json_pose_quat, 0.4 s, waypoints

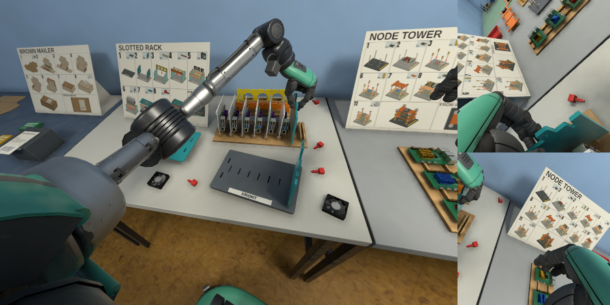R 480 -130 1071, 0 0 -100, 100 0 0, 96, tips 15 -12 123, 21 106 124, 4 106 125, -13 107 122, -28 104 102. L 676 101 923, 14 5 -99, -29 96 1, 1, tips 15 -37 124, 23 -53 126, 6 -53 125, -10 -41 57, -22 -41 52. Base. Head 28 37. Camera 159 41 1237, 58 37 -72, 46 -88 -9
{"right": {"position": [0.480, -0.130, 1.071], "rotation": [0.000, -0.708, -0.707, 0.000], "gripper": 0.096, "thumb": [0.015, -0.012, 0.123], "index": [0.021, 0.106, 0.124], "middle": [0.004, 0.106, 0.125], "ring": [-0.013, 0.107, 0.122], "little": [-0.028, 0.104, 0.102]}, "left": {"position": [0.676, 0.101, 0.923], "rotation": [0.074, -0.144, 0.987, 0.016], "gripper": 0.001, "thumb": [0.015, -0.037, 0.124], "index": [0.023, -0.053, 0.126], "middle": [0.006, -0.053, 0.125], "ring": [-0.010, -0.041, 0.057], "little": [-0.022, -0.041, 0.052]}, "base": [0.000, 0.000, 0.000], "head": [0.486, 0.642]}

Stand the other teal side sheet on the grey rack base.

{"right": {"position": [0.480, -0.130, 1.072]}, "left": {"position": [0.676, 0.101, 0.973], "rotation": [0.074, -0.140, 0.987, 0.016], "gripper": 0.000, "thumb": [0.016, -0.049, 0.120], "index": [0.022, -0.047, 0.123], "middle": [0.006, -0.048, 0.123], "ring": [-0.010, -0.042, 0.056], "little": [-0.022, -0.042, 0.050]}}
